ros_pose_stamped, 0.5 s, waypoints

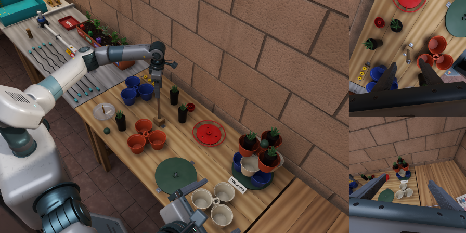R 409 -472 659, 80 18 -57, 1 -96 -29, 128. L 698 303 266, 0 0 -100, -64 -77 0, 68. Base. Camera 152 -647 1340, 37 53 -76, 84 -55 2
right_pose: {position: {x: 0.4094, y: -0.4723, z: 0.6589}, orientation: {x: -0.883, y: 0.059, z: -0.446, w: 0.133}}
right_gripper: {position: 0.1280}
left_pose: {position: {x: 0.6976, y: 0.3031, z: 0.2656}, orientation: {x: 0.941, y: -0.337, z: -0.002, w: 0.000}}
left_gripper: {position: 0.0680}
base: {forward: 0.0000, left: 0.0000, turn_left: 0.000}

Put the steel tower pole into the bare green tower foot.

right_pose: {position: {x: 0.4095, y: -0.4723, z: 0.6589}, orientation: {x: -0.883, y: 0.059, z: -0.447, w: 0.133}}
left_pose: {position: {x: 0.6951, y: 0.3015, z: 0.1794}, orientation: {x: 0.941, y: -0.337, z: 0.003, w: -0.001}}
left_gripper: {position: 0.0560}
base: {forward: 0.0000, left: -0.0001, turn_left: 0.000}
